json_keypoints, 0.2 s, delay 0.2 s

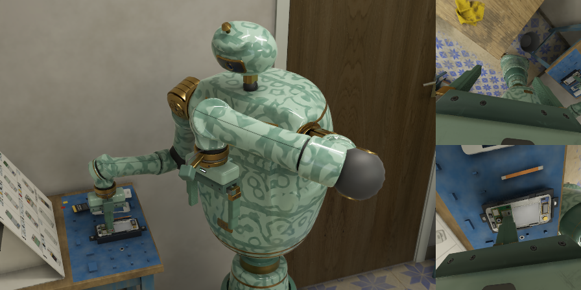R 264 -416 45, 0 0 -100, -90 43 0, 0. L 368 184 436, 0 0 -100, 0 -100 0, 110. Base. Camera 1017 880 1074, -62 -64 -45, -72 69 -1
{"right": {"points": [263.9, -416.5, 164.5, 272.6, -420.4, 44.5, 254.5, -411.7, 44.5]}, "left": {"points": [368.2, 184.1, 555.8, 367.7, 118.8, 435.9, 367.6, 248.8, 435.7]}, "base": [0.0, 0.0, 0.000]}

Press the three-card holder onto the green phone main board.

{"right": {"points": [263.9, -415.8, 146.9, 272.7, -419.9, 26.9, 254.7, -411.2, 26.9]}, "left": {"points": [368.0, 184.5, 556.0, 367.5, 119.2, 436.1, 367.4, 249.2, 435.8]}}
